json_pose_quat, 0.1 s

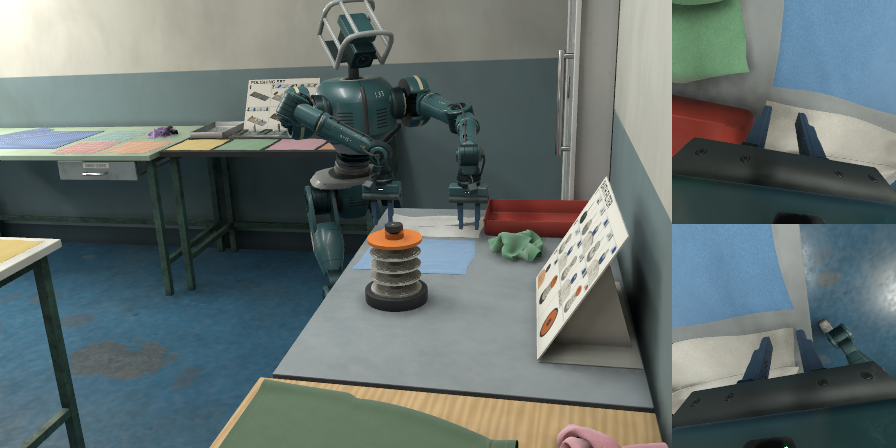R 499 -62 41, -1 -1 -100, -49 -87 1, 35. L 637 157 38, 0 0 -100, -50 -87 0, 34. Base. Camera 2476 -671 712, -93 22 -31, 25 97 -6
{"right": {"position": [0.499, -0.062, 0.041], "rotation": [0.003, 0.968, -0.252, -0.003], "gripper": 0.035}, "left": {"position": [0.637, 0.157, 0.038], "rotation": [0.002, 0.966, -0.259, -0.001], "gripper": 0.034}, "base": [0.000, 0.000, 0.000]}

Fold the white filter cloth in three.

{"right": {"position": [0.501, -0.060, 0.027]}, "left": {"position": [0.640, 0.162, 0.025]}}
